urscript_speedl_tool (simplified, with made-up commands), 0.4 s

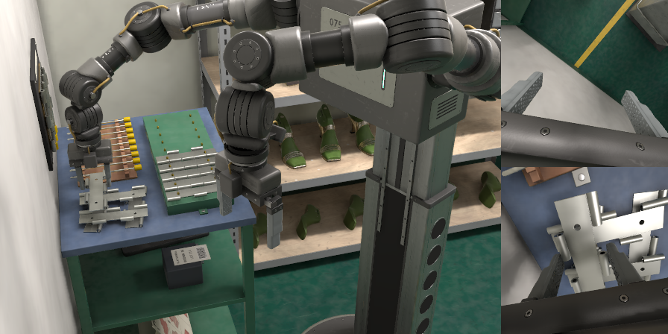R -443 1032 1547, 0 100 0, 98 0 18, 60. L -17 691 908, 0 100 0, 66 0 -75, 110. Base. Camera 1105, -1 54 84, 100 2 0

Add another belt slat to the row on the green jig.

right: speedl(in_tool([0.180, 0.228, 0.000, 0.01, -0.01, 1.28]), a=5)
right: rq_move(145)
left: speedl(in_tool([0.000, 0.000, 0.000, 0.00, 0.00, 0.00]), a=5)
left: rq_move(0)
set_base([0.000, 0.000, 0.000])
